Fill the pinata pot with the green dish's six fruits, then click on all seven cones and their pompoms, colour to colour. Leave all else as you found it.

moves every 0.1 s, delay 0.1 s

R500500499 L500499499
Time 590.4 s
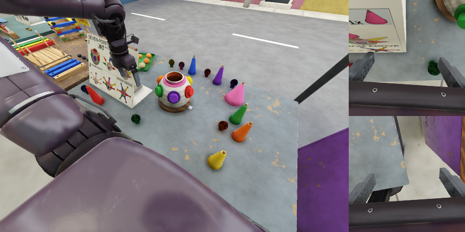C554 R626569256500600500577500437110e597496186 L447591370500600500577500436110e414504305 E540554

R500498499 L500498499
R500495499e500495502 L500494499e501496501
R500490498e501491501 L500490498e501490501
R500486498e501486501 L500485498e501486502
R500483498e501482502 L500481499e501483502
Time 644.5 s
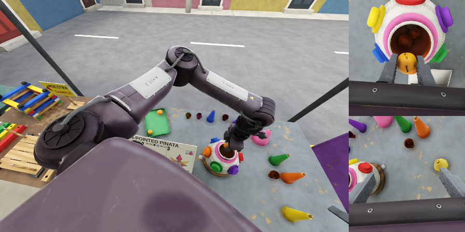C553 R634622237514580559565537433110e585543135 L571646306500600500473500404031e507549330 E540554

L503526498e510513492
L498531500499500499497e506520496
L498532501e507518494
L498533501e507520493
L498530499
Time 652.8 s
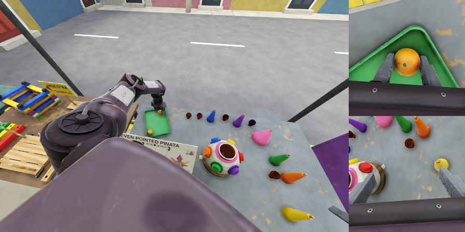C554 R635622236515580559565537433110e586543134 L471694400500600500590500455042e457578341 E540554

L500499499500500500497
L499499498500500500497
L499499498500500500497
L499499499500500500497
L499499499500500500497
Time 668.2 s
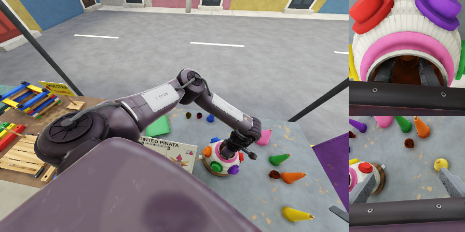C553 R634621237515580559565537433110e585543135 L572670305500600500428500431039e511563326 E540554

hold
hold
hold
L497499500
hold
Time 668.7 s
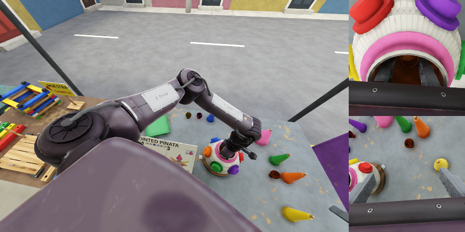C553 R634621237515580559565537433110e585543135 L572670305500600500428500431039e511563326 E540554

hold
hold
E492501
E468503
E435506
E404509
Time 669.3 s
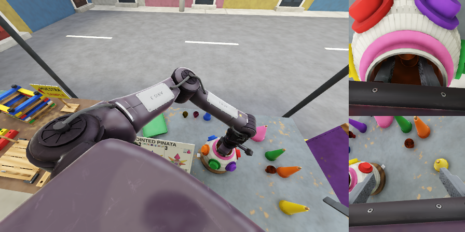C554 R633621252508580560572537442110e596543145 L563669313500600500436500423039e499563326 E533554

E387510
E388510
E407508
E440506
hold
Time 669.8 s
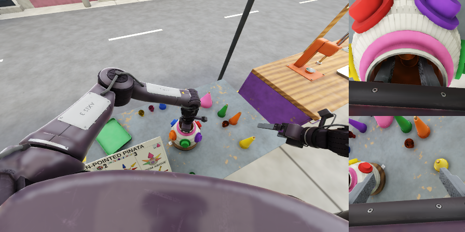C557 R604620317476580555592537487110e627542206 L513669333500600500485500401039e451562312 E502557

hold
hold
hold
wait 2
L499475499
L499450499500500500535
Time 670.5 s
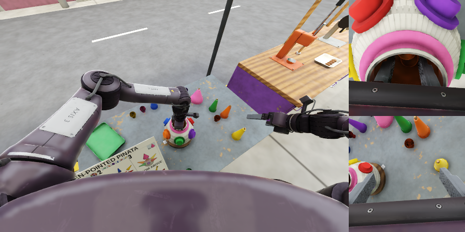C557 R600620321474580554592537490110e628542211 L509667333500600500489500401039e447560310 E500557

L499441500502500497500
L500445499504500495500
L499453499501500499500e494470500
L498464498497500504500e514468499
L500480498497500504500e516479499
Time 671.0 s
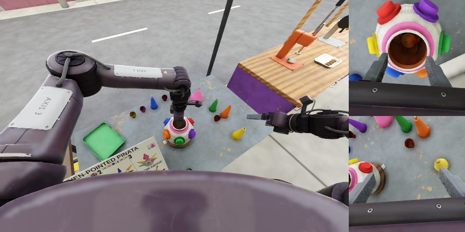C557 R601621321474580554592537491110e629543212 L509640334503600502489503401074e442544311 E500557

L499494499498500502500e506496500
Le503499500
hold
L498499498
hold
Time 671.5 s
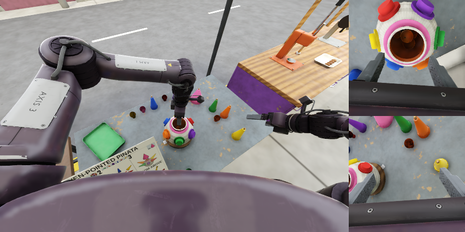C557 R600620321474580554592537490110e628542211 L509636334500600500489500401074e443541311 E500557

B501495497
B504487492
B506478487
B508469482
B510461478
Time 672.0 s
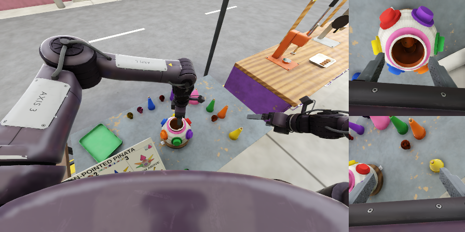C557 R601620321474580554593537490110e632542211 L510636334501600500489500401074e448541312 E500557

B511456474
B512452471
B513449470
B513448470
B512448470
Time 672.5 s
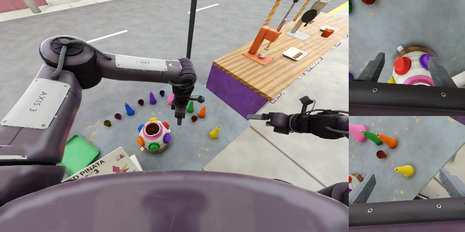C557 R601620321474580554592537490110e631542210 L509636333500600500488500401074e447541312 E500557

L498499499 B512450470
B512454472
B511459476
B509465480
B507473484
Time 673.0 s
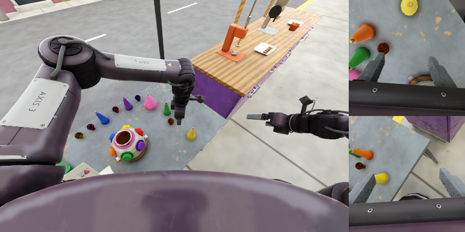C557 R600621321474580554592537490110e628542210 L508636333500600500489500401074e444541311 E500557

B504482489
B502492495
hold
hold
hold
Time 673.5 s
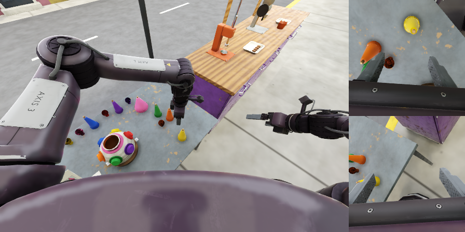C557 R600620321474580554592537491110e627542211 L508636334500600500489500401074e442541311 E500557

hold
hold
hold
hold
hold
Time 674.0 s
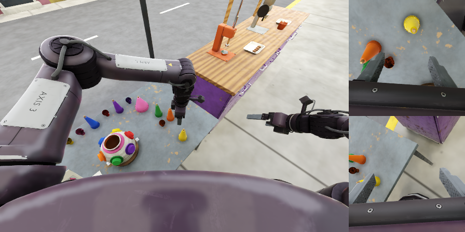C557 R600621321474580554592537490110e627542211 L509636334500600500488500401074e443541311 E500557

hold
L495499500501498500500
L479499507505489501500e489489498
L460498514509479502500e475486496
L447498517511473503500e467492495
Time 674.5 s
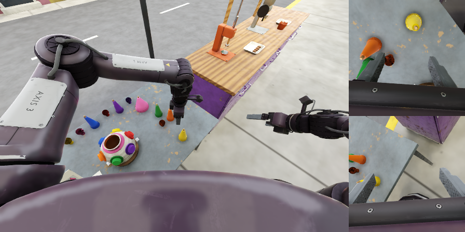C557 R600621321474580554592537490110e628542211 L502636336498600505500505400074e436538310 E500557

L442499518511471504500
L441501519511470505500
L442503519511470505500
L443503519513471503500
L443504519515472501500e473503491
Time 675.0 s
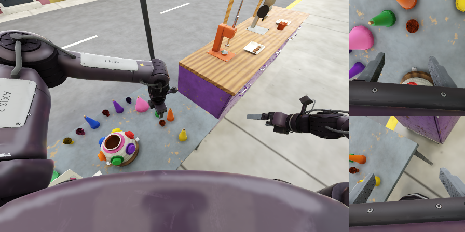C557 R601620321474580554592537490110e628542211 L475636346485597520547525415074e424538307 E500557

L444506518516472499500e474504490
L444508518517473499500e476507490
L444511518517474498500e474514488
L445512518518474496500
L446515518519475495500
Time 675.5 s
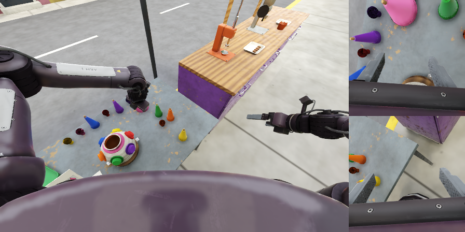C557 R601620321474580554592537490110e628542211 L441641358470587538584543468074e405544299 E500557

L447517518520476495500
L449522518521476494500
L453526517521477493500
L456531517522479492500e487533485
L461535516522480492500
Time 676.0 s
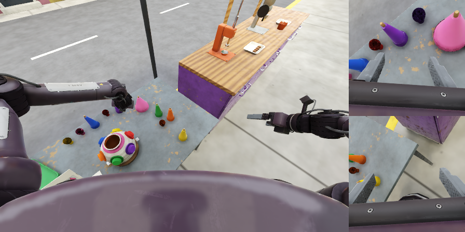C557 R601620321474580554592537490110e628542211 L413654368458574552591534525074e395557291 E500557

L467539513522481491500e501536493
L477540512522484491500
L486535509518488492500
L494527506514491494500e512530498
L499515503508495496500
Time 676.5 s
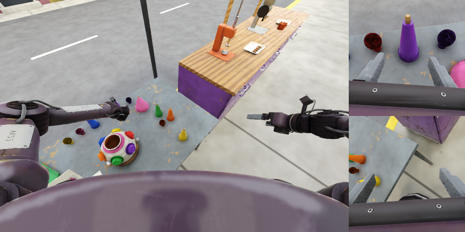C557 R601620321474580554592537490110e629542211 L399673374449560562580507559074e398572290 E500557

L501505500
hold
L502500499500501500500
L501501501
L494507511500501500500
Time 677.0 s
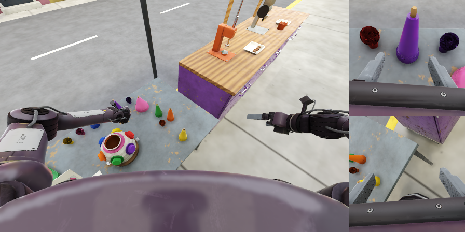C557 R601620321474580554592537490110e628542211 L399677375448557564578500563074e399576289 E500557

L488513520
L485514522
L485512519
L487508515
L490506511
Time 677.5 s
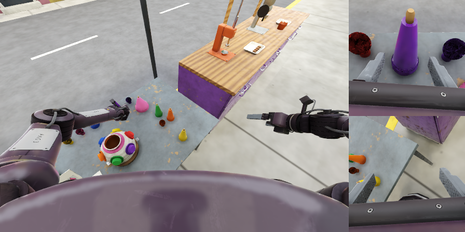C557 R601620321474580554592537490110e628542211 L392683385448557564578500563074e409584292 E500557

L492505508
L494504506500501500496
L496501503
L499500500
hold
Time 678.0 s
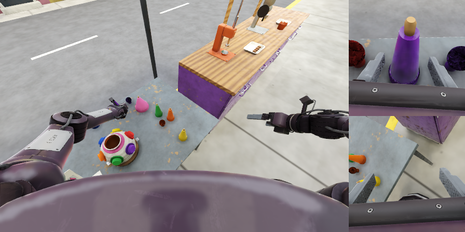C557 R601620321474580554592537490110e628542211 L389686390449557564579500562074e414588293 E500557

L500499498500500500496
hold
L499499499500500500496
hold
L500499499500500500496
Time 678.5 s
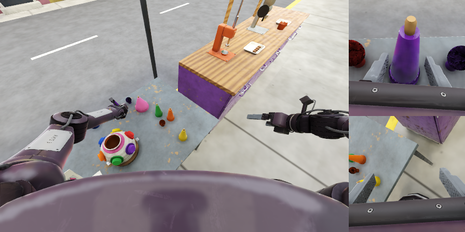C557 R601620321474580554592537490110e628542211 L389686390449557564579501562062e414588293 E500557

hold
L500499498501500500496
L499499498
L499499498500500500496
hold
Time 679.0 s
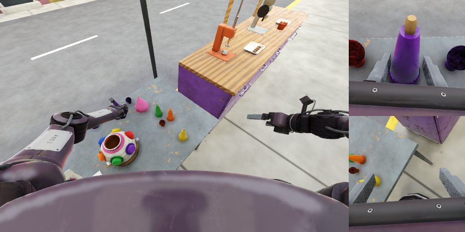C557 R601620321474580554592537490110e628542211 L389686389449557565579500562050e414588293 E500557

L500499499500500499496
L499499499
L499499499500500500496
hold
L500499499500500500496
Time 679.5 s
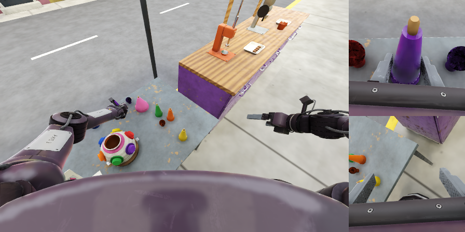C557 R601620321474580554592537490110e628542211 L389686390449557564579500562047e414588293 E500557

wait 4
L500499498
hold
hold
hold
L500477498497502502500e484478504
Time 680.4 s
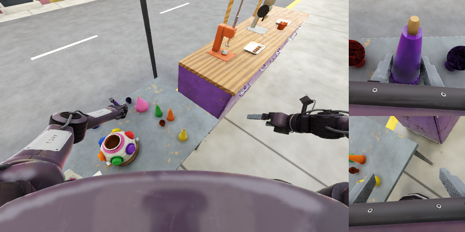C557 R601620321474580554592537490110e628542211 L389686389449557564579500562047e413588292 E500557

L502454496493505505500e467457503
L509447486487511508500e462449498
L518451474481517512500e467452493
L525456465479520514500e473458490
L530464459479521513500e480466489
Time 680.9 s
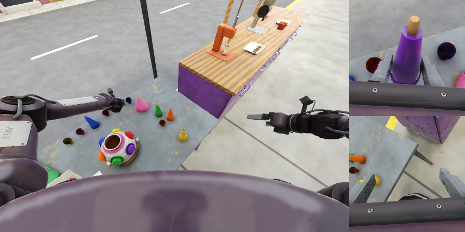C557 R601620321474580554592537491110e629542211 L397661380454565560588528537047e395562290 E500557

L534472455479521513500e488474492
L535476453480522513500e493478494
L536481451480523512500
L536484450480523511500
L536487449481524511500
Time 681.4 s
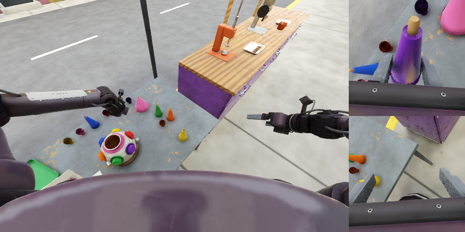C557 R601620321474580554592537490110e629542212 L416649354462577551584552483047e389551285 E500557

L537490449482525511500e508490510
L538494448482526510500e512492513
L538496448482526509500e515495515
L537499447483527508500e517497519
L537502447484528508500e526494523
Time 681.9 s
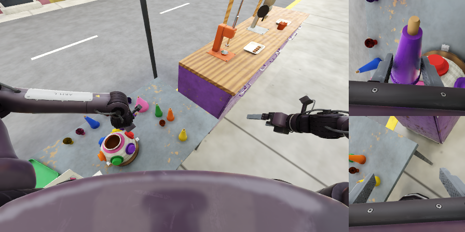C557 R601620321474580554592537490110e628542212 L437645327471586541552551431047e395547291 E500557

L537508446484528507500e534495527
L535513447485528506500e533506524
L530521451486527505500
L524527458487526504500
L514531471490522503500
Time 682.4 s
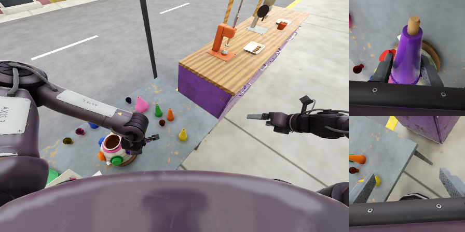C557 R601620321474580554592537490110e628542212 L455654300479593530502531405047e411552303 E500557

L504530484493517501500
L500519493496510500500
L499506498
hold
hold
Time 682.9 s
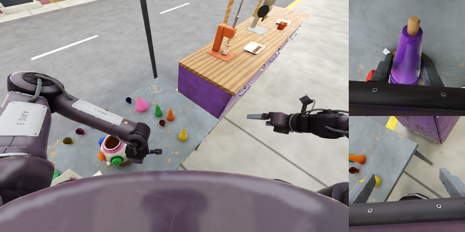C557 R601620321474580554592537490110e629542212 L457663296482595527486524404047e411557303 E500557

L494501501
L488504502
L486505502
L487504502e483501490
L488504502e482504488
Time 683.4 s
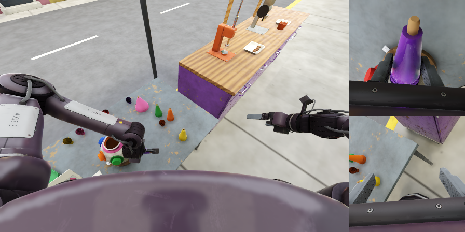C557 R601620321474580554592537490110e628542212 L452665297482595527486524404047e405557299 E500557

L490504501e484504489
L491502501500500500500e486503489
L492501501e487504489
L490501502e489504490
L490501501e491503492
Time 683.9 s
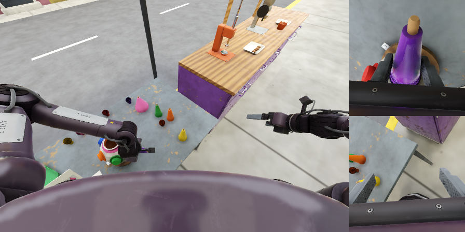C557 R601620321474580554592537490110e628542212 L447666299483595526486524404047e396559293 E500557

L492501500e495501495
Le499502498
L495502500
hold
hold
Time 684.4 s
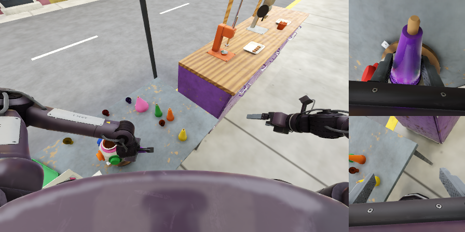C557 R600620321474580554592537490110e628542212 L447666299483595526486524404047e394560292 E500557

hold
L492502501
L489503501500500501500e492503492
L488504502e490505491
L487504502e494505493
hold
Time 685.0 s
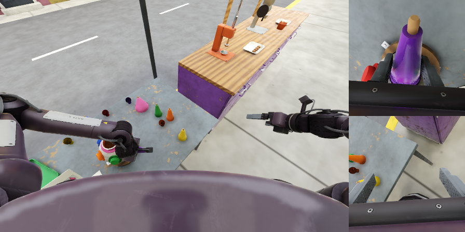C557 R600621322474580554592537490110e627543213 L446666299484595526486524404047e391561289 E500557

hold
L492502501
L496500500
L500499499
L503498498
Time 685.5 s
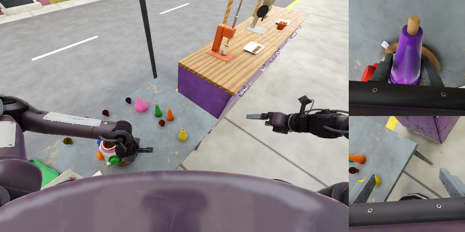C557 R600621322474580554592537490110e628542212 L447666299483595526486524404047e393562289 E500557

L504497497
hold
hold
hold
hold
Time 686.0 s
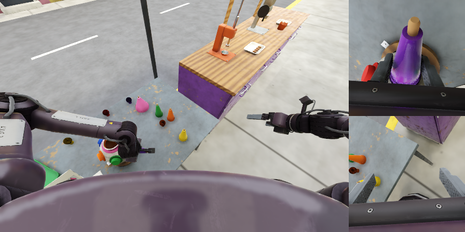C557 R601620321474580554592537490110e629542211 L448666298482595526486524404047e396563291 E500557

hold
hold
L501497499500500500519
hold
hold
hold
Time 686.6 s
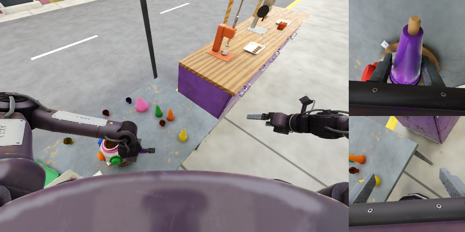C557 R601621321474580554592537490110e629542212 L448666298482595526486524404064e396563291 E500557

hold
hold
hold
hold
L499500499
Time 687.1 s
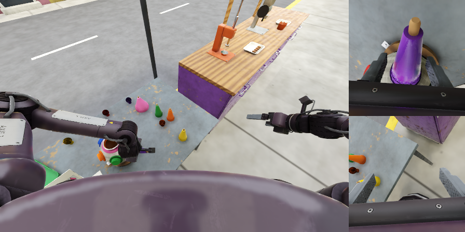C557 R601621321474580554592537490110e628542212 L448666298482595526486524404066e396563291 E500557

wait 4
L499501499
hold
hold
hold
L503478493500500499500
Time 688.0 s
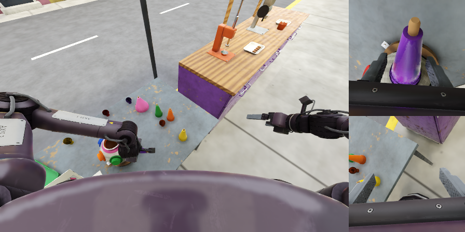C557 R601621321474580554592537490110e628542212 L448666298482595526486524404066e396563291 E500557

L504457489501498498508e502477506
L487454496504491496500
L469460506507484494500
L460473510507483492500e447480431
L458484512506485492500e454490419
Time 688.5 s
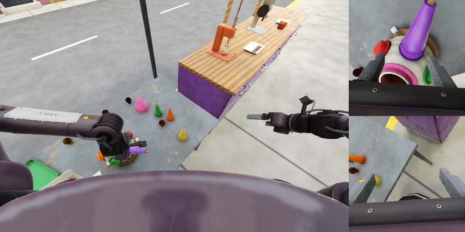C557 R601620321474580554592537491110e628542212 L439645299485594531507532406074e380551274 E500557

L457490514506485492500e465500414
L456493516506484491500
L456494517506484491500
L451496518506483490500
L447500520507482489500
